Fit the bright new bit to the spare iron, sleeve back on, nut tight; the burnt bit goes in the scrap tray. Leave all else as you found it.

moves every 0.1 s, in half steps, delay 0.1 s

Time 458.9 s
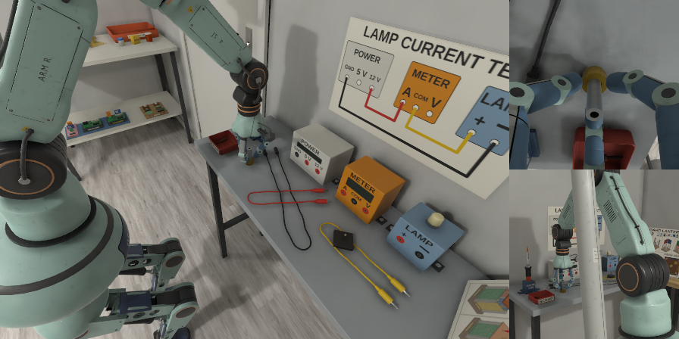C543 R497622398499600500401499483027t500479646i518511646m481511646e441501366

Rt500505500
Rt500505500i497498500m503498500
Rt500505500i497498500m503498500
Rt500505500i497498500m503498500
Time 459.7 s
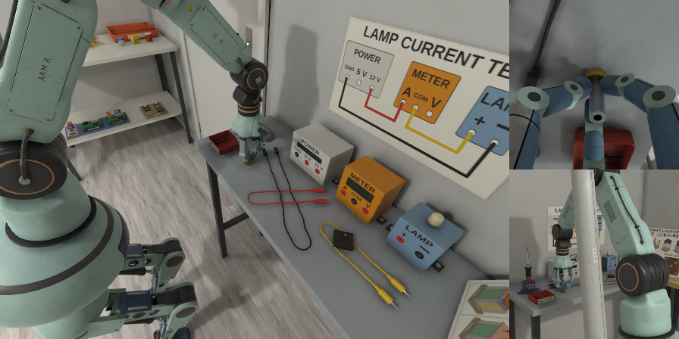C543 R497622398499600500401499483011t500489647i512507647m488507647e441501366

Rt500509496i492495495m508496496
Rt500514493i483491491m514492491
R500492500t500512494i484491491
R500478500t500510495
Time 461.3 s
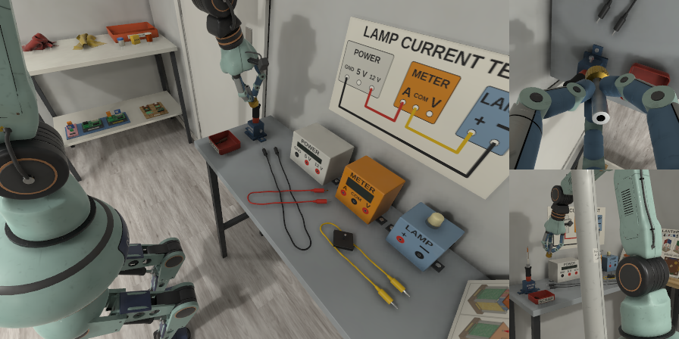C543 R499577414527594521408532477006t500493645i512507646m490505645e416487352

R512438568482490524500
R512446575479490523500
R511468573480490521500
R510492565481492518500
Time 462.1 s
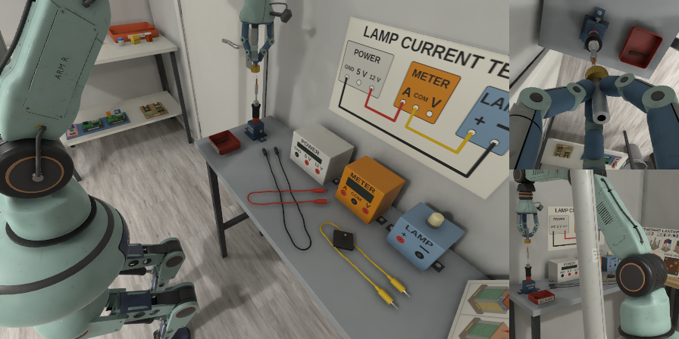C543 R502564438499600499407499462006t500493645i512507646m490506645e439504377

hold
hold
Ri478490486
hold
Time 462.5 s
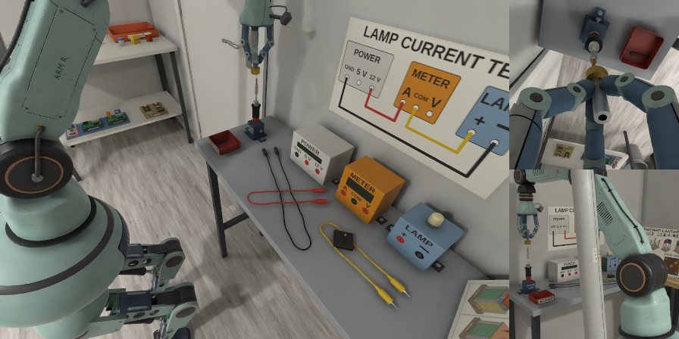C543 R502565438500600500407500462006t500493645i513507646m490506645e439504377

R503504503494500502500
R507514508489500504500
R508524510491500504500
R504530505
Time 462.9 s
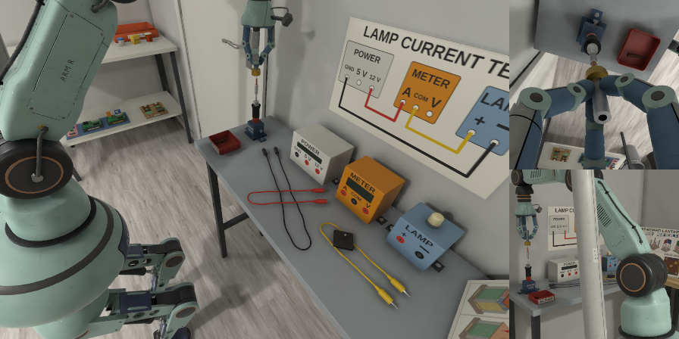C543 R503567439498600495408496462006t500493645i512507646m490506645e441507380

R500530500i477491486m519494489
R499532498
R500532500
R500530500t500508496i480492488m516496491
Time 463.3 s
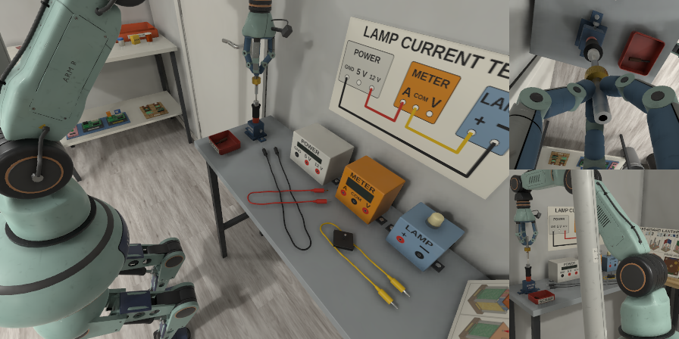C543 R503574439497600494408495462006t500493645i512508646m490506645e442508381

R500518500t500506497i482493490m514497493
hold
R500506500t500508496i480491488m517496491
Rt500510495i478490486m519495490
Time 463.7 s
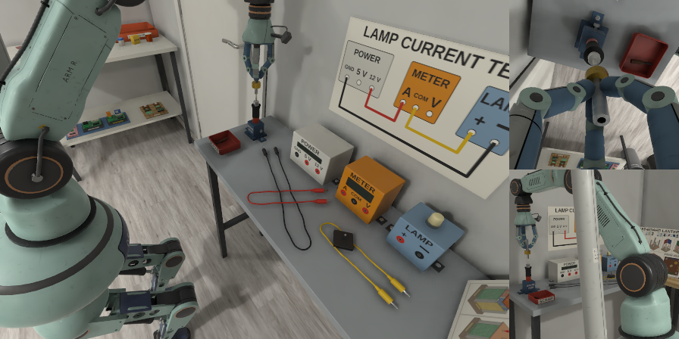C543 R503576439498600494408496462007t500492645i512508646m490507646e442508381

Rt500511494i476489485m521494488
R502502499i477490486
R502496499
R500490500i477490485
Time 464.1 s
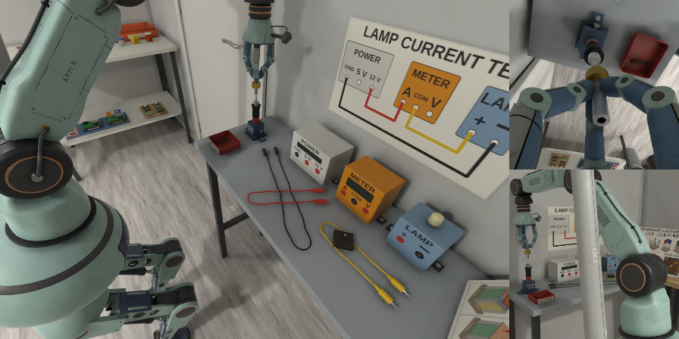C543 R503576439497600494408495462006t500493645i512508646m490507646e442508381

Rt500508496i480491488m518495490
Rt500505497i482493489m515497492
R500498500
Ri481492488
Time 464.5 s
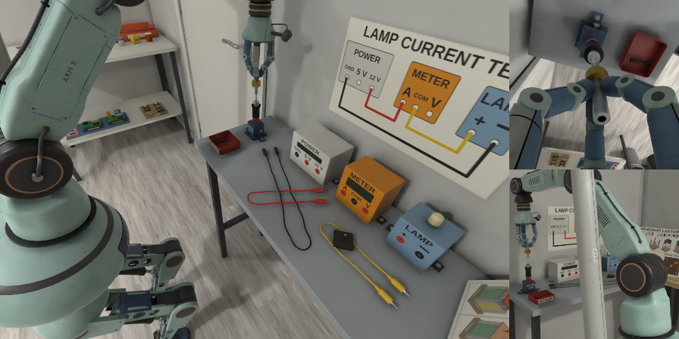C543 R503575439497600494408495462007t500492646i512508646m490507646e442508381

Rt500506497i480492488
R500502500
R500508500
R500514500
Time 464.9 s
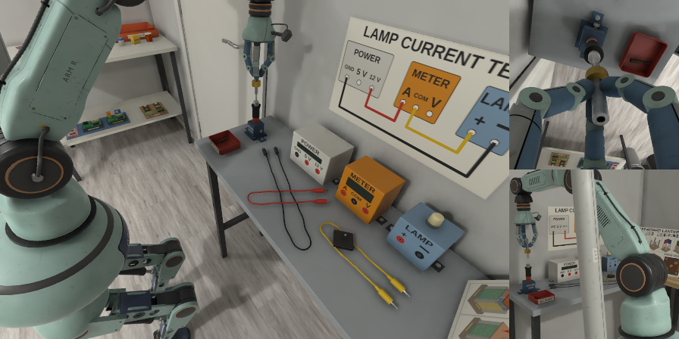C543 R503576439498600494408496462007t500492646i512508646m489507646e442508381

R500510500
hold
hold
R502518499
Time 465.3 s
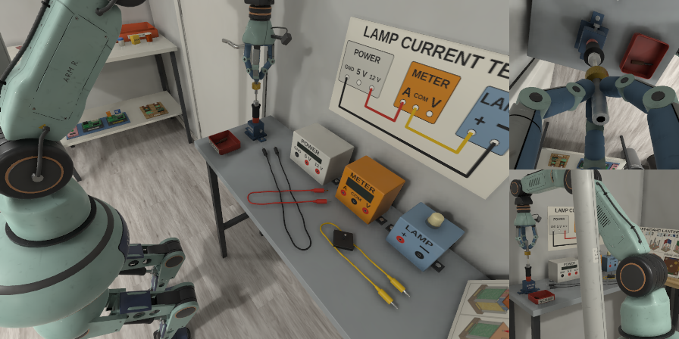C543 R503577439497600494408495462007t500492646i512508646m489507646e442508381

R501534497
R499542498
R500542500
R500540500
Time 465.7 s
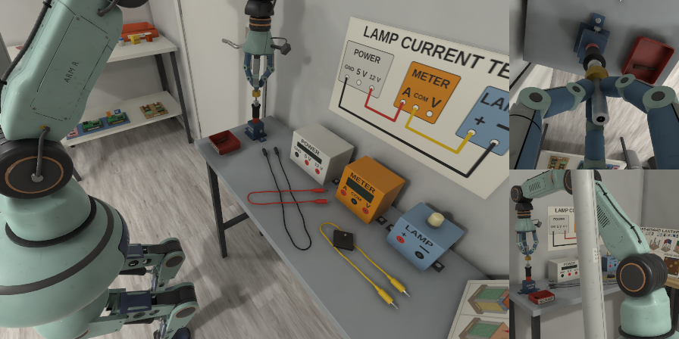C543 R503584438497600494408495462007t500492646i512508646m490507646e443509381

R500534500
R500518500
hold
R500500500
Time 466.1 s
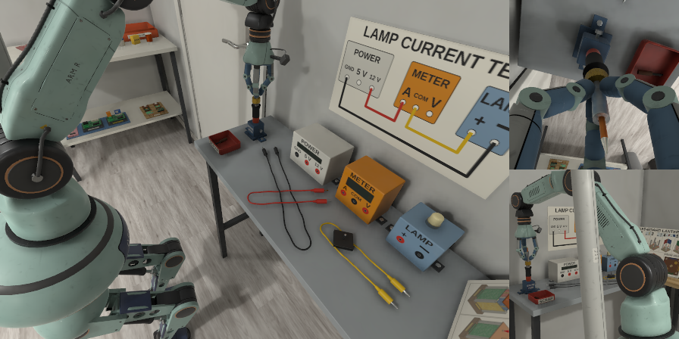C543 R503590438497600494408495462007t500492646i512508646m490507645e444510382

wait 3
Rt500505498i480492488m516497492
R500502500
hold
hold
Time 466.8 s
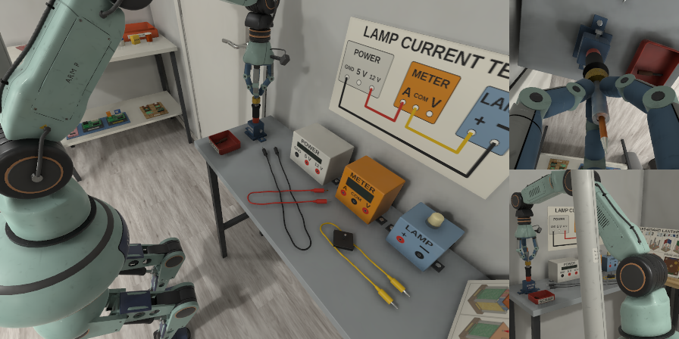C543 R503590438498600494408496462007t500492646i512508646m490507645e443509382

Ri484494491m512496494
Rt500502499i494498497m505499498
Rt500499500i501500500m499501500
Rt500496500i503501500m497502500
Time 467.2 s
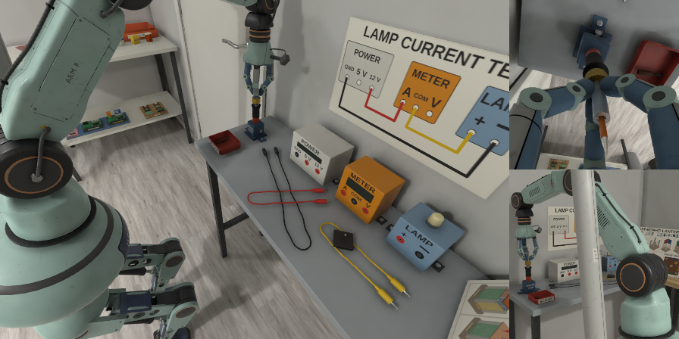C543 R503590438497600494408496462009t500492646i513508646m489507646e443510382

Rt500494500i504502500m496503500
Rt500482500i512507500m487507500
Rt500485500i510506500m489506501
Rt500490500i506503500m493503501
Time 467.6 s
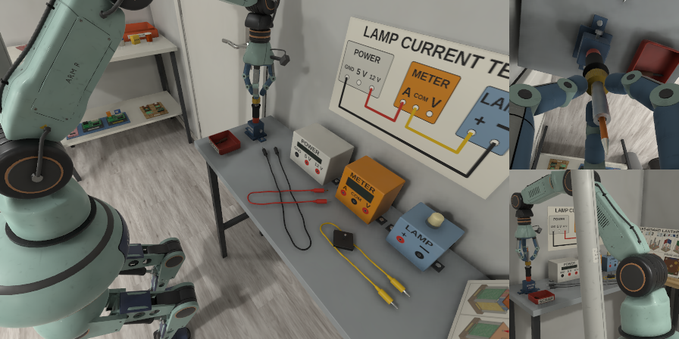C543 R503590438497600494408495462026t500480646i519512646m482511646e443510382

Ri501500500
hold
R500502500
R497510499502500499500
R495520498506500498500
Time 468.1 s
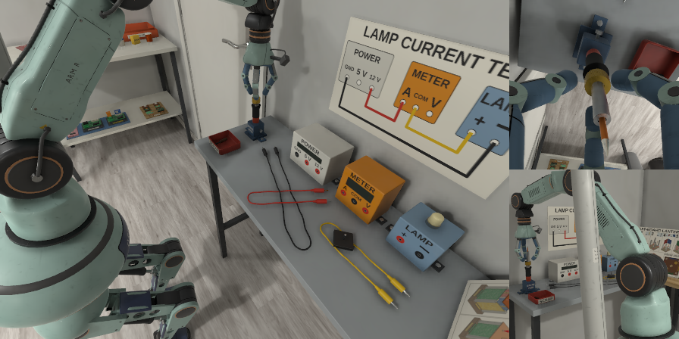C543 R503591438498600494408496462036t500474646i523513646m478513647e443510382

R494522496507500497500
R496520495507500497500
R497512497
R499504498
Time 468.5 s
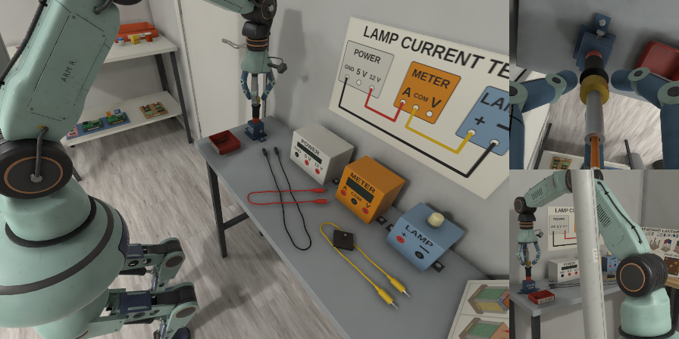C543 R502595438499600499407499462036t500474646i523513646m478513647e442507379

R500500500
hold
Rt500504500i496498500m504498500
hold
Rt500504500i496498500m504498500
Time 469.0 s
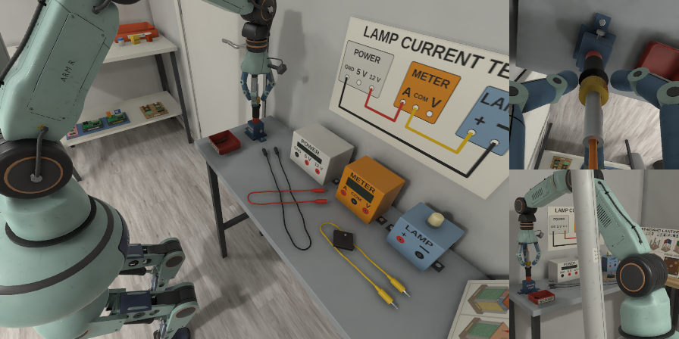C543 R502595438499600499407499462032t500476646i521512646m479512647e442507379

Rt500504500i496498500m504497500
Rt500504500i496498500m504497500
Rt500504500i496498500m504497500
Rt500499500i496497500m502499500
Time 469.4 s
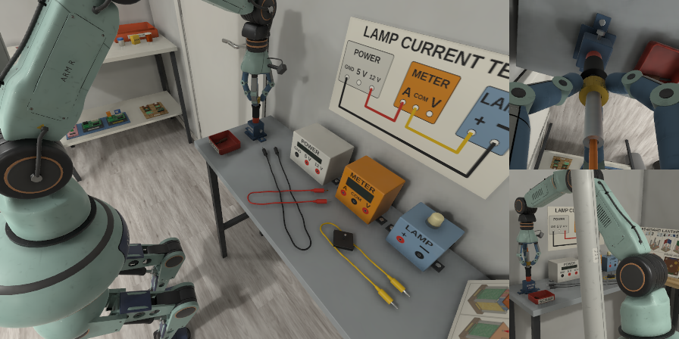C543 R502595438499600499407499462023t500480647i517510647m483509647e442507379

Rt500505498i493496497m508496496
Rt500511495i486492492m515492492
Rt500515493i483490489m518490489
R500500500500508500500t500511495i487492492m514492492
R500500500500546500500
R500500500500586500500m513492493
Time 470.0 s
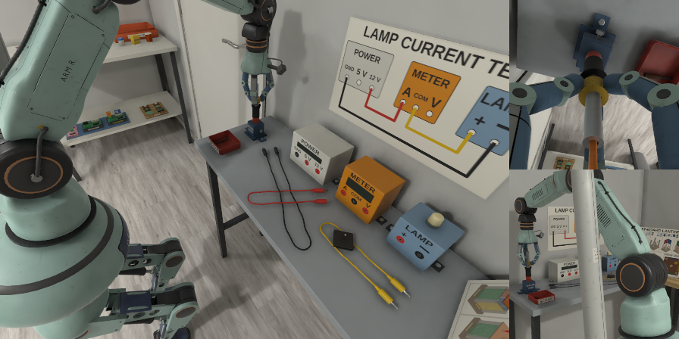C543 R502595438499600499403499476020t500481646i516509646m485509646e442507379

R500500500500604500500i487493493
R500500500500608500500t500512495i485492492m514490492
R500498500500608500500t500514493i483491490m516489490
R500498500500608500500t500515493i481490489m518488489
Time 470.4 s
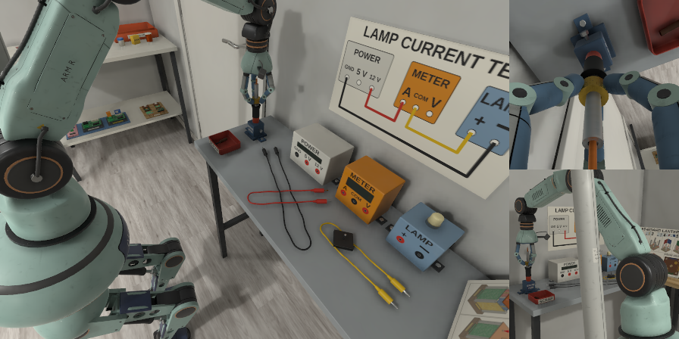C543 R502595438499600500414500552020t500481646i516509646m485509646e442507379

R500500500500610500500
R500500500500608500500i482489489
R500498500500608500500
R499498498500608500500
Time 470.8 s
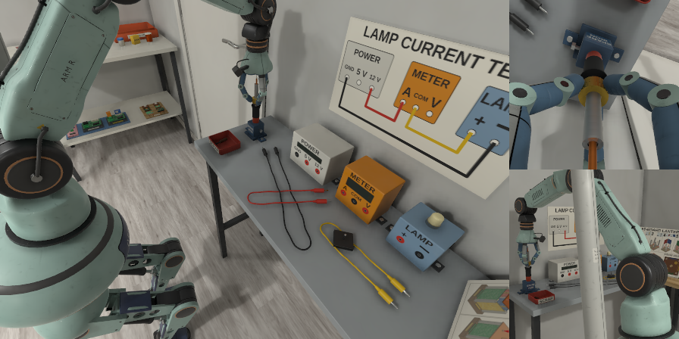C543 R502595438500600500479500598020t500481646i515509646m485508646e442507379

R499500498500610500500
R499500498500610500500
R500498500500608500500
R498498501501608502500
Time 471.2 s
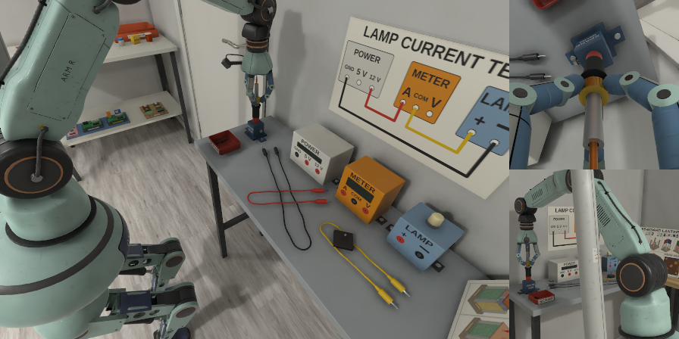C543 R502595438500600499556501583020t500482646i515509646m485509646e442507380

R498500501502610499500
R498500501500610500500
R498498501500608500500
R498498501500608500500
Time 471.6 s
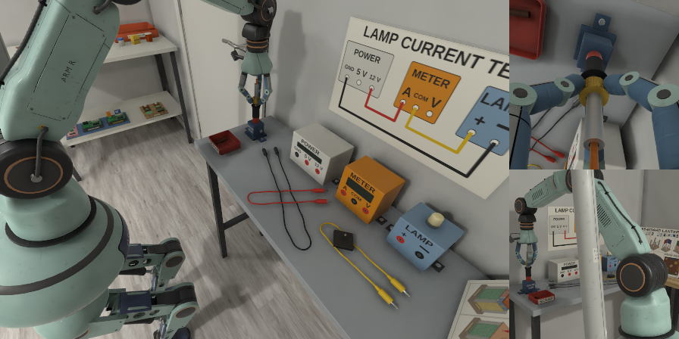C543 R502596438499600499597501526020t500482646i515509646m485509646e442507380

R498498501502608499500
R498500501502608499500
R498500501500608500500
R498498501500608500500
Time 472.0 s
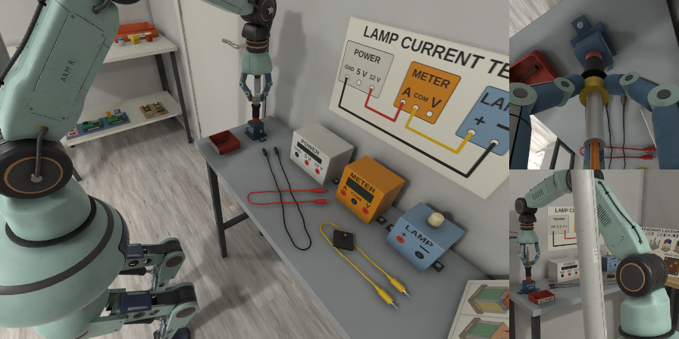C543 R502596437500600500585500447020t500482646i515509646m485509646e442507379

R499498503500608500500
R501500502500608500500
R500500500500610500500
R500498500502608499500
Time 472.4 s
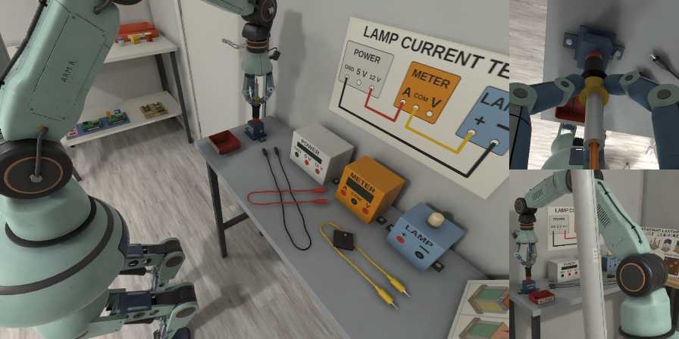C543 R502596437499600499511499401020t500482646i515509646m485509646e442507380

R501498502500610500500
R501498502500602500500m518487489
R501500502499562498500
R500498500499524498500
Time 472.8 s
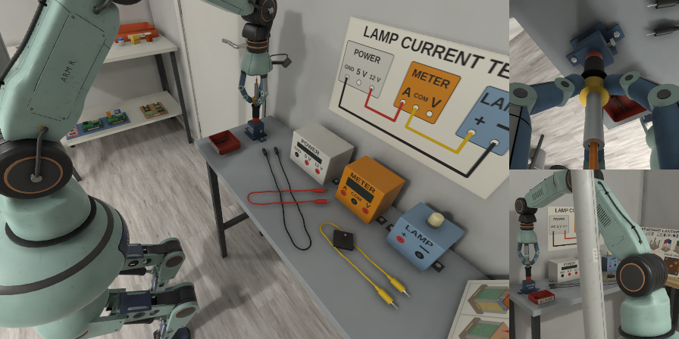C543 R502596438499600500446499416020t500482646i515509646m485509646e442507379

R500498500500504500500
hold
hold
hold
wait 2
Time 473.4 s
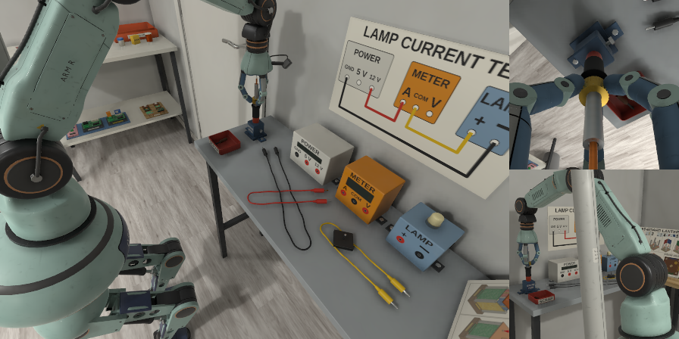C543 R502596438499600500445499417020t500482646i515509646m485508646e442507379

R501498502
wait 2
R500496500500494500500t500508497i491494495m509493495
R500496500500482500500t500501500i499500500m501500500
R501498502500446500500t500498500i502501500m498501500
R501498502500410500500t500496500i504501500m497502500
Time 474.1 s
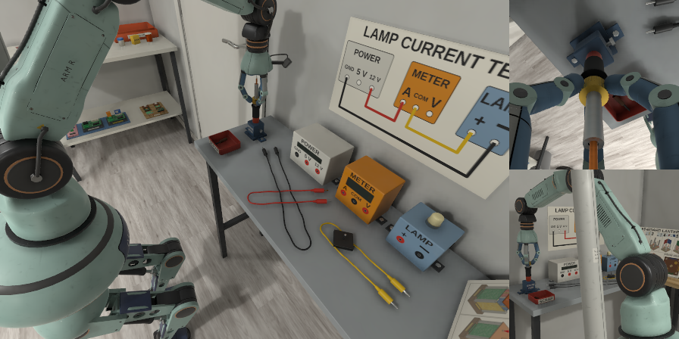C543 R502595438499600500462499408023t500481647i516511647m483509647e442507379

R500500500500392500500t500493499i506502499m494504499
R499500498500388500500t500494500i506502500m494505500
R500500500500386500500m496503500
R500500500500388500500
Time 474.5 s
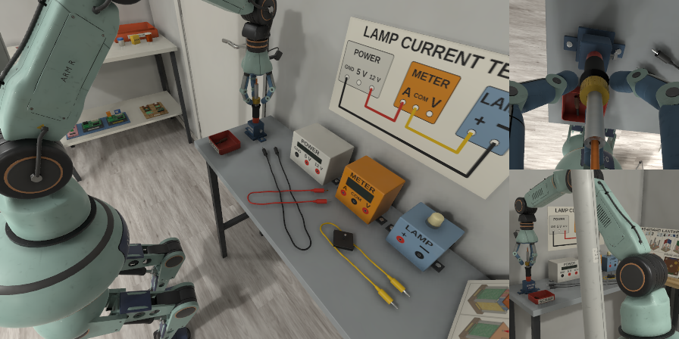C543 R502595438499600500532500405035t500474646i522513646m478513646e442507379

R500500500500390500500
R500500500500390500500
R500500500500388500500
R500500500500388500500
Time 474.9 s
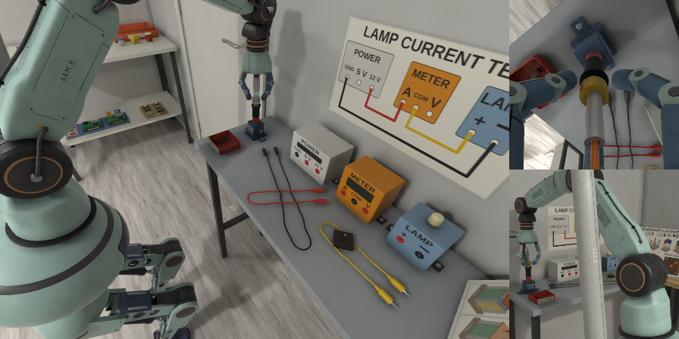C543 R502595438500600500595500470037t500474646i523513646m477513647e442507379

R500500500500388500500
R500500500500390500500
R500500500500388500500
R500500500500388500500
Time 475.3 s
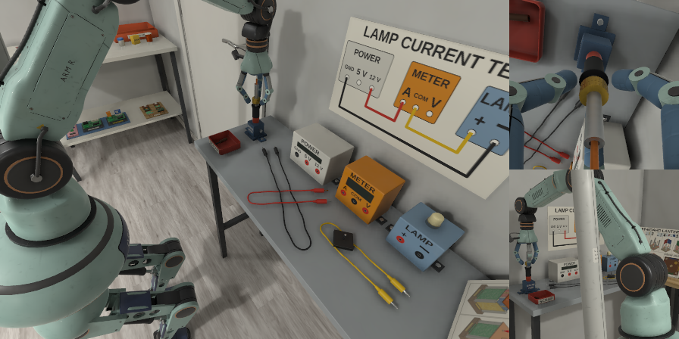C543 R502595438500600500586500551037t500474646i523513646m477513647e442507379

R500500500500390500500
R500500500500388500500
R500500500500388500500
R500500500500390500500
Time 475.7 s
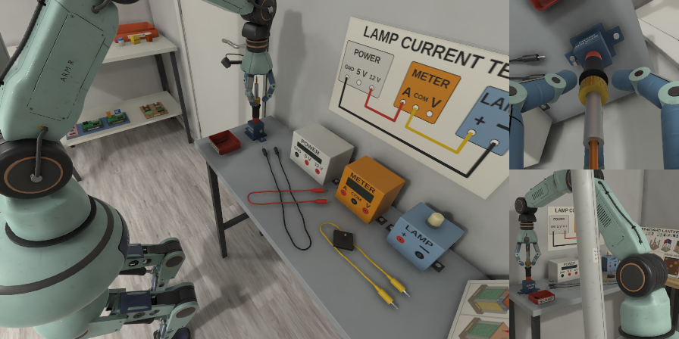C543 R502595438499600500521500598037t500474646i523513646m477513647e442507379

R500500500500388500500
R500500500500388500500
R500500500499388498500
R500500500499390498500
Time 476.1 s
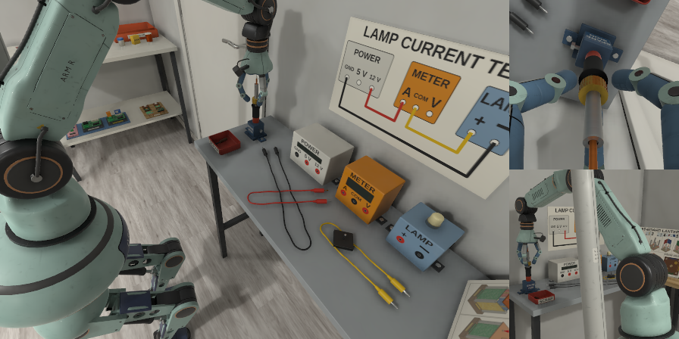C543 R502595438499600500441500581037t500474646i523513646m477513647e442507379

R500500500500388500500
R500500500500390500500
R500500500500390500500
R500500500500396500500
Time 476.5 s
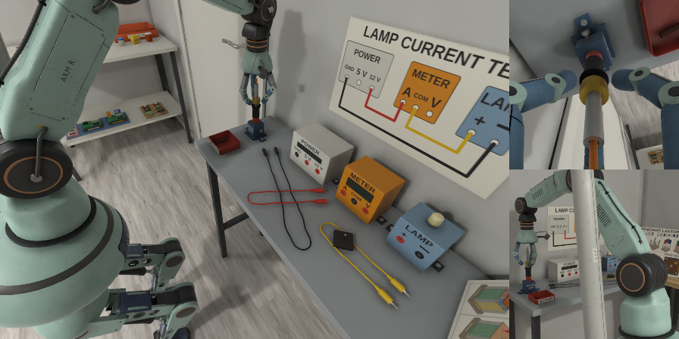C543 R502595438499600500402499522037t500474646i523513646m477513647e442507379

R500500500500434500500
R500500500500478500500
R500500500500496500500
hold
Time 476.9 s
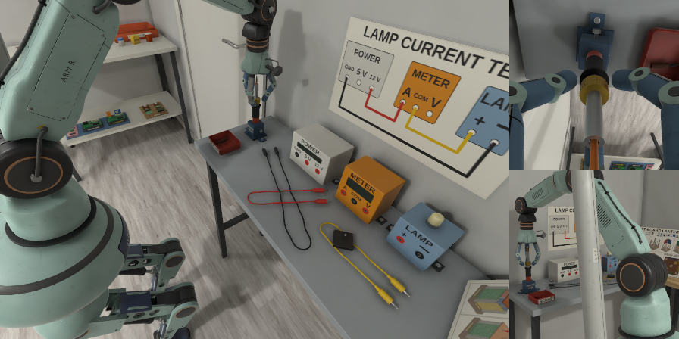C543 R502595438499600500402499482037t500474646i523513646m477513647e442507379

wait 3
Rt500504500i496498500m504498500
hold
Rt500504500i496498500m504498500
Rt500504500i496498500m504497500
Rt500504500i496498500m504497500
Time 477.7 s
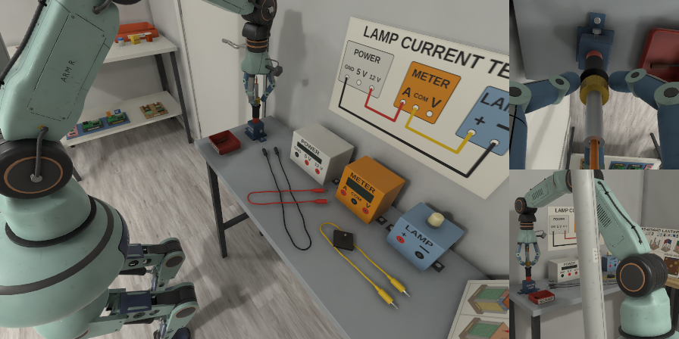C543 R502595438499600500402499482029t500478646i520512646m481511647e442507379

Rt500504500i496497500m504497500
Rt500502500i496497500m505498500
Rt500503499i496497498m504498498
Rt500509496i489493494m512493494
Rt500515493i482489489m518489489
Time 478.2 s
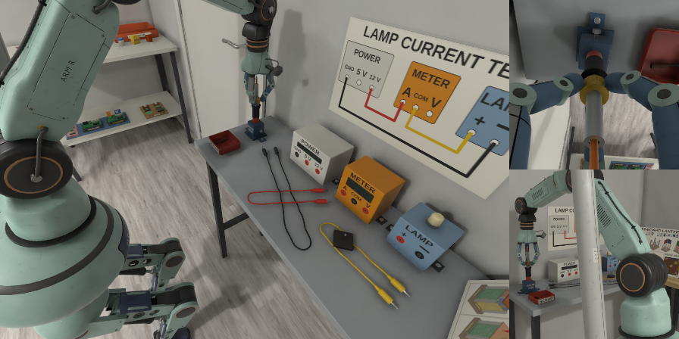C543 R502595438499600500402499482022t500480647i517510647m484509647e442507379

R500500500500524500500t500516492i480489488m520489488
R500500500500566500500m519489488
R500500500500594500500
R500498500500602500500m518488488
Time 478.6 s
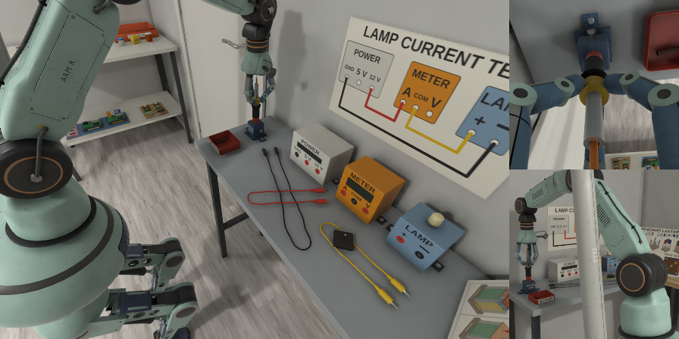C543 R502595438499600500401499514020t500482646i516509646m485509646e442507379

R500498500500604500500i481490489
R500498500500604500500
R500498500500604500500
R500498500500604500500
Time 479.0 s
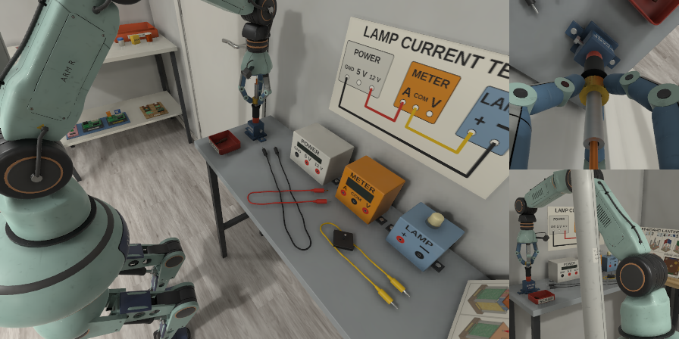C543 R502595438500600500439500579020t500482646i516509646m485509646e442507379

R500498500500606500500
R500500500500606500500
R500500500500606500500m517487489
R500498500500604500500
